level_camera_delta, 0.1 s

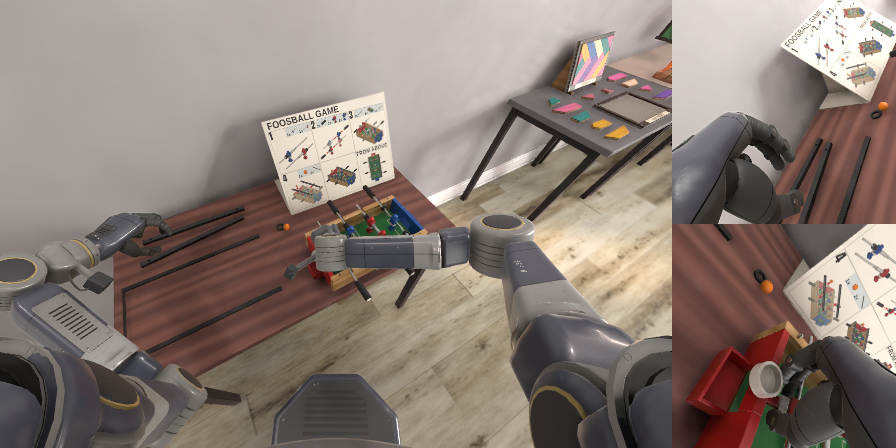R -19 641 381, 25 96 12, -44 0 90, 15, tips 15 30 124, 27 57 125, 8 62 125, -9 40 61, -20 38 55. L -419 500 331, 12 92 37, -27 39 -88, 29, tips 14 -25 124, 24 -69 126, 7 -68 125, -10 -40 66, -22 -39 60. Base. Head 0 53. Camera 701, 0 80 60, 100 0 0

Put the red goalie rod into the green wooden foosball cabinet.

R500500500500500500511t500494500i502511500m500509500r500500501l500500501 L500500500500500500501t500500500i500500500m500501500r500500500l500500500 B500500500
